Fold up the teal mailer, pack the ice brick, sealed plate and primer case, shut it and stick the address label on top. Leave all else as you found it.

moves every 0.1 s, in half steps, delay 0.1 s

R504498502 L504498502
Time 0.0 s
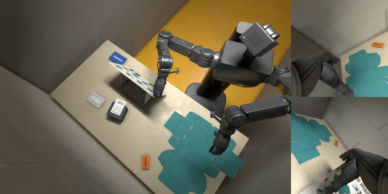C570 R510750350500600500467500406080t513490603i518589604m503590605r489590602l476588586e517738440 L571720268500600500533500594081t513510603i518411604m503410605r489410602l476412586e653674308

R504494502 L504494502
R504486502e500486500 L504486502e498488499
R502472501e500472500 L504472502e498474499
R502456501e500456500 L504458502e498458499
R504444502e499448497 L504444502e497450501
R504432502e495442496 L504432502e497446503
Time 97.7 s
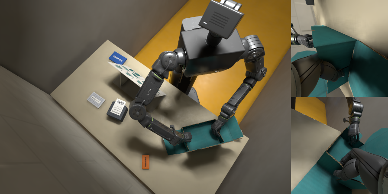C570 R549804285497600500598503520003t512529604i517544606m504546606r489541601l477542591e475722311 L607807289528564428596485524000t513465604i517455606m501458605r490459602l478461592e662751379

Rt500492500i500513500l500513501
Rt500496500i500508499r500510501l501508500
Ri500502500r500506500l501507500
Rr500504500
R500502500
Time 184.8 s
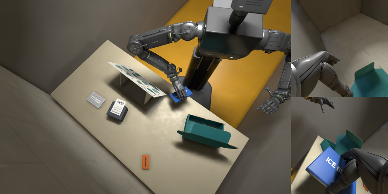C570 R547785357520591463544458421080t514489603i518588604m504586606r490586604l477580590e471708408 L652745316420534451523593528081t512510603i518412605m503411606r490410603l476412586e712725407

hold
hold
hold
hold
hold
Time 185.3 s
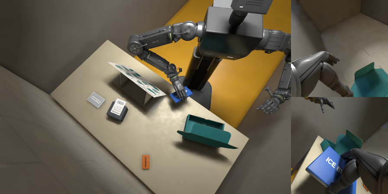C570 R547785357520591463544458421080t514489603i518588604m504586606r490586604l477580590e471708408 L652745316420534451523593528081t512510603i518412605m503411606r490410603l476412586e712725407

hold
hold
hold
hold
hold
hold
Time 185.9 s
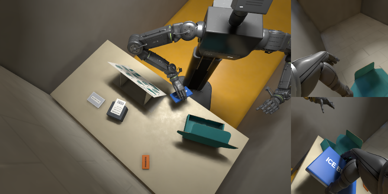C570 R547785357520591463544458421080t514489603i518588604m504586606r490586604l477580590e471708408 L652745316420534451523593528081t512510603i518412605m503411606r490410603l476412586e712725407

Rt496535501m500483501r501489502
hold
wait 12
R512498479515498495500
R524496458529496490500
R536494439539492483500
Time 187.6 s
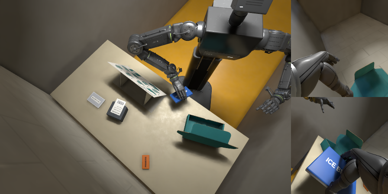C570 R547785357521591465544459420080t513488603i518588604m504586607r490586604l477580590e471708408 L652745316420534451523593528081t512510603i518412605m503411606r490410603l476412586e712725407

R539492434543492483500
R539492434543492483500
R537492435543492483500e519470390
R537492435543492483500
R537492435543492483500
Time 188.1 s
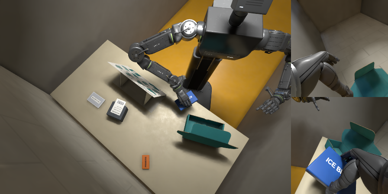C570 R555785344534594495545479413080t513488603i518588604m504586607r490586604l477580590e473706391 L652745316420534451523593528081t512510603i518412605m503411606r490410603l476412586e712725407

R537492435540496485500
R536492439535502491500
R533492446521516504500
R531492455509528514500
R530494459499536523500
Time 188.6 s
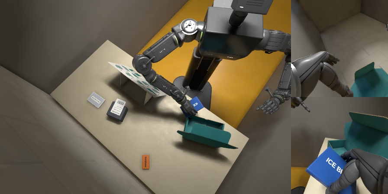C570 R564783331542588521544500410080t512489603i518588604m504586607r490586604l477580590e483697367 L652746316420534451523593528081t512510603i518412605m503411606r490410603l476412586e712725407

R531494463495538526500
R531494463494540528500
R532494460494540528500e551522452
R532494460494540528500
R533494462494540528500
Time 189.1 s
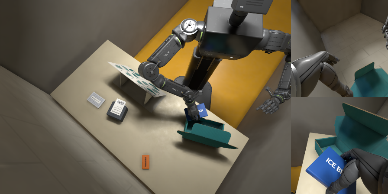C570 R570783322530595510518504402080t512488603i518588604m504587607r490587604l477580590e492699357 L652745316420534451523593528081t512510603i518412605m503411606r490410603l476412586e712725408

R533494462496540528500
R533494462496540528500e584514445
R532494460496540528500t499535501e596502443
R532496456494538528500e599502448
R535498443495532524500e597506457
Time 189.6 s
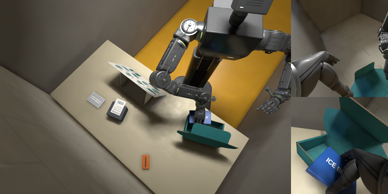C570 R576782313512599501488503401080t512489603i518588605m504586607r490586604l477580590e508702345 L652746316420534451523593528081t512510603i518412605m503411606r490410603l476412586e712725408

R536506431496524517500e589514469
R532528422496514511500e578530481
R524548421e562548495
R513546444e539542502
hold
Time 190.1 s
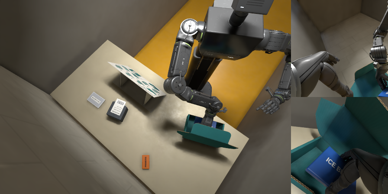C570 R583786298499600498472498404080t513489603i518588604m504586607r490586604l477580590e526706339 L652746316420534451523593528081t512510603i518412605m503411606r490410603l476412586e712725408

hold
hold
hold
hold
hold
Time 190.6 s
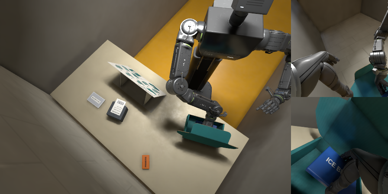C570 R584790294499600497472497404080t514489603i518588604m504586607r490586604l477580590e528709339 L652746316420534451523593528081t512510603i518412605m503411606r490410603l476412586e712725408

hold
hold
hold
hold
hold
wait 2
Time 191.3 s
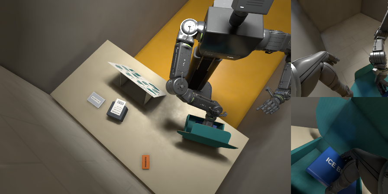C570 R584790294499600497472497404080t514489603i518588604m504586607r490586604l477580590e528709339 L652746316420534451523593528081t512510603i518412605m503411606r490410603l476412586e712725408

hold
hold
hold
hold
hold
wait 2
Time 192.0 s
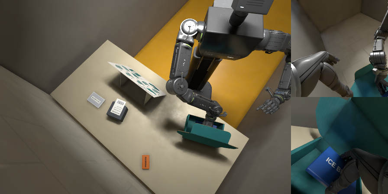C570 R584790294499600497472497404080t514489603i518588604m504586607r490586604l477580590e528709339 L652746316420534451523593528081t512510603i518412605m503411606r490410603l476412586e712725408

hold
hold
hold
hold
hold
hold
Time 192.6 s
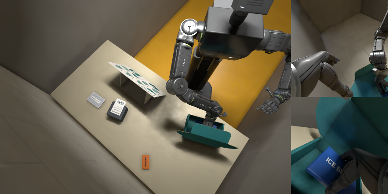C570 R584790294499600497472497404080t514489603i518588604m504586607r490586604l477580590e528709339 L652746316420534451523593528081t512510603i518412605m503411606r490410603l476412586e712725408

hold
hold
hold
hold
hold
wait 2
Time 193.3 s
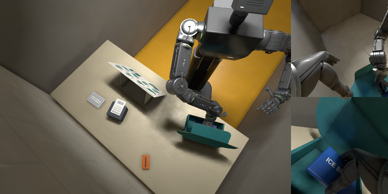C570 R584790294499600497472497404080t514489603i518588604m504586607r490586604l477580590e528709339 L652746316420534451523593528081t512510603i518412605m503411606r490410603l476412586e712725408

hold
hold
hold
hold
hold
Rt496535501m501483500r500489502
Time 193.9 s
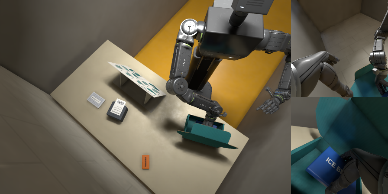C570 R584790294499600497472497404080t514489603i518588604m504586607r490586604l477580590e528709339 L652746316420534451523593528081t512510603i518412605m503411606r490410603l476412586e712725408

hold
hold
hold
hold
hold
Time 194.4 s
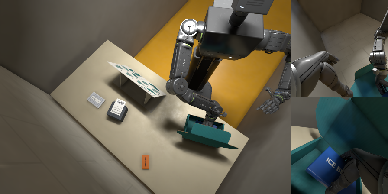C570 R584790294499600497472497404080t513488603i518588604m504586607r490586604l477580590e528709339 L652746316420534451523593528081t512510603i518412605m503411606r490410603l476412586e712725408

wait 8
R496502501
R496528499500502500500
R495556497
R495578495t498535502m500483500
R495584495e521566524
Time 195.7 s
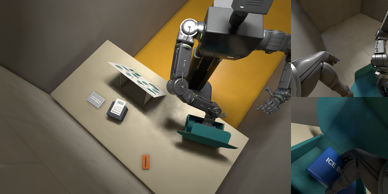C570 R583796293499600498471498404080t513488603i518588604m504586607r490586604l477580590e529712340 L652746316420534451523593528081t512510603i518412605m503411606r490410603l476412586e712725408

R493574497e520562524
R494560499e519548521
R496542501
R498532502t499527503i500482503m500487500r500492501
R498518502t499509503i500494502m500496501r500497501l500501500
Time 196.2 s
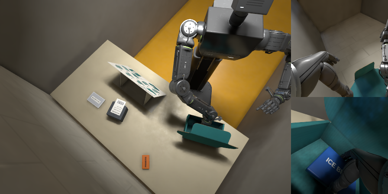C570 R582809292499600498471498404080t513488603i518588605m504586607r490586604l477580590e533723344 L652745316420534451523593528081t512510603i518412605m503411606r490410603l476412586e712725408

R498508502t500499500i500501500m500501500r500501500
Rt500500499m500502499r500502499
Rt500500499i500502499m500503498r500502499l500502499
Rt500500499i500502499m500503498r500503498l500502499
Rt500497498i500509495m500506497r500506497l500506497
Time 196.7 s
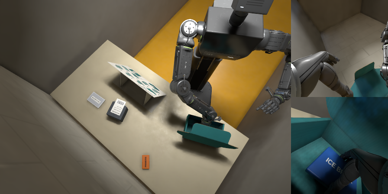C570 R583811292499600498471498404080t513483600i518590604m504589606r490588603l477582589e534725345 L652746316420534451523593528081t512510603i518412605m503411606r490410603l476412586e712725408

Rt499495497i500510493m500507496r500508496l500510494
Rt499495497i500510493m500507497r500507496
Rt499498499i500503497m500504498r500505497
Rt500502501i500499500m500502499l500504497
Rm500501499l499504497
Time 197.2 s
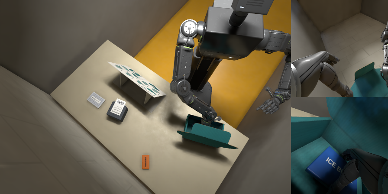C570 R583812292499600498471497404080t512479598i518600598m503597601r489597598l477592583e534725345 L652746316420534451523593528081t512510603i518412605m503411606r490410603l476412586e712725408

hold
hold
hold
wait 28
R500454508
R501408516e459448480
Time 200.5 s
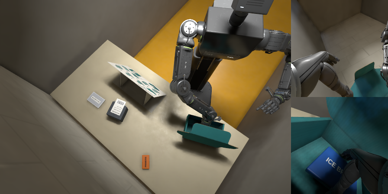C570 R583812292499600498471497404080t512481599i518598599m503598601r489598598l476596580e534725345 L652746316420534451523593528081t512510603i518412605m503411606r490410603l476412586e712725408

R497374525e444426475
R485370534t500498499i500502499m500502498r500502498l500502499e437424481
R455390546e420432497
R424416557t500497498i500503498m500504498r500504498l500503497e406434510
R398446567e393444527
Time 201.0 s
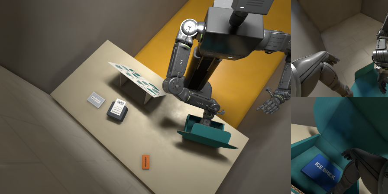C570 R579788298499600497471497404080t513480598i518599598m503599599r489600596l476596580e523712342 L652746316420534451522593528081t512510603i518412605m503411606r490410603l476412586e712725408

R384464570t500497498i500503498m500503498r500503498l500503497e390450540
R376472563l500503497e385456555
R372470552m500501499e389454565
R368466534e393450574
R368462522e399448583
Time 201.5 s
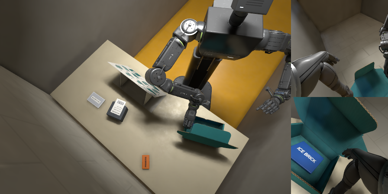C570 R554780311499600497471497404080t513476596i518602596m503603597r489603594l477598578e499701351 L652745316420534451523593528081t512510603i518412605m503411606r490410603l476412586e712725408

R365458510e407448591
R366456506e415448598
R366456504e421466611
R366456504
R365456502
